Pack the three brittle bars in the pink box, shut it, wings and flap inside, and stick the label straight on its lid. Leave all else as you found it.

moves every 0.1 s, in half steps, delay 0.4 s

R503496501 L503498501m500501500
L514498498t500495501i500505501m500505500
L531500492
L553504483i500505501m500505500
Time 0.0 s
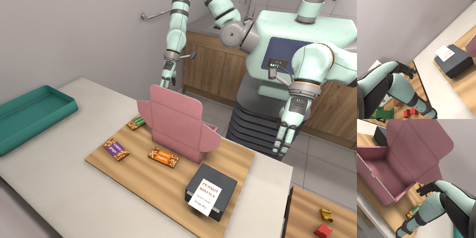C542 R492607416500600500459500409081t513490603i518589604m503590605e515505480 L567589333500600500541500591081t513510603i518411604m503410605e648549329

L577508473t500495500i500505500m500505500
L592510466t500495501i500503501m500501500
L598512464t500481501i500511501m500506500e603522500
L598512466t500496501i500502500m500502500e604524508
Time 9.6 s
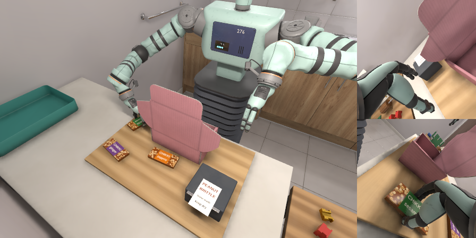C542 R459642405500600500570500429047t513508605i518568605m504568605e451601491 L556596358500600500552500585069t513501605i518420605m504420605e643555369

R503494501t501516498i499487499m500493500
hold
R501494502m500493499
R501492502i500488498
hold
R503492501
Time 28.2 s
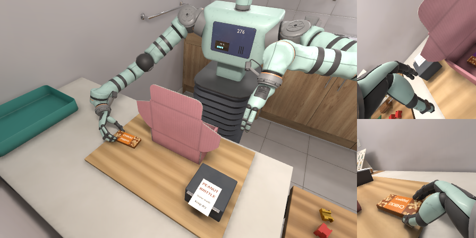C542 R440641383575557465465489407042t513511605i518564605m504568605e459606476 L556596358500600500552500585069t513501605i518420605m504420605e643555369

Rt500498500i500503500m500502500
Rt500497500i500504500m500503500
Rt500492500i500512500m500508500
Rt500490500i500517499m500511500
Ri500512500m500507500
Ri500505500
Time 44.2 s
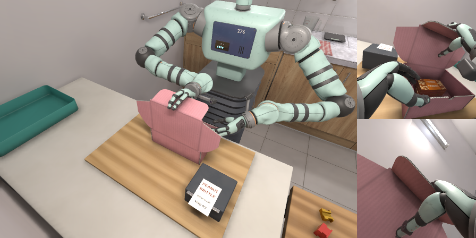C542 R501596367456553428472415455081t513490603i517589604m503590606e465588451 L536623378419542541545500589039t513487605i518435606m503435605e654605392

R418470565505486433500e411474622 L552458452504472513500t500517500i500483500m500484500
R414476564505484431500 L537460433506476519500t500518498i500486499m500484499
R417486555501484432500 L517468417506484523500t500512498i500490498
R421498543495486434500 L497476408505492528500i500494498
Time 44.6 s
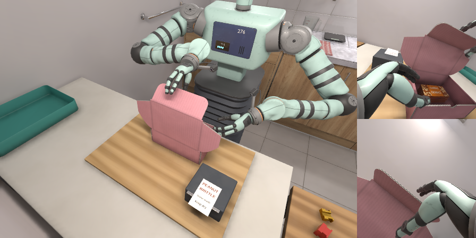C542 R501585376475576440456436437081t513490603i517590604m503590606e459585455 L539618376416541536539500592045t513489605i518432606m503431606e658605394

R428530519485488433500 L483478411506496530500
R436560498474492435500 L474478420507500527500i500498500
R444576484469496437500 L455484452505504522500
R458580474467498437500 L437488481502508514500
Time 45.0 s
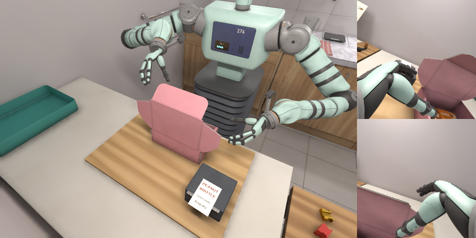C542 R482580391530576443438470428081t513490603i517590604m503590606e443580485 L547609359406525522523500597081t513509604i518414605m503412605e663604398

R484570459468498441500 L428490498503512510500
R512554446471498449500 L430492506502512508500
R521536449477498461500 L446494507502510506500
R520522464485498473500 L462494506502506506500
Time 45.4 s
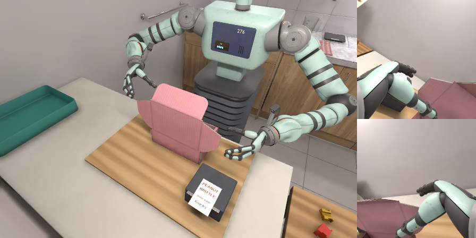C542 R470593389563541434432489427081t513490603i517590604m503590606e445592506 L539605344403507525525500597081t513510603i518410604m503411605e654603390

R513510483493500485500 L480496504
L495496504
hold
R503496501
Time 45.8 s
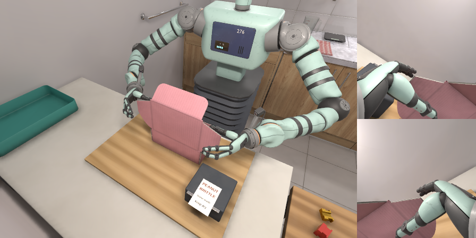C542 R471603378573504431431499427081t513490603i517590604m503590606e450602500 L524604345406501533533500594081t513510603i518411604m503411605e642603382

hold
hold
L502498499
R503496501 L504498501
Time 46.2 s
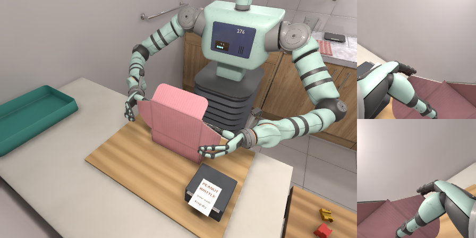C542 R472604377572500431431500428081t513490603i517590604m503590606e451602497 L523603346406500533533500594081t513510603i518411604m503411605e639603382

hold
R503496501 L503496501
hold
L501498502500502500500
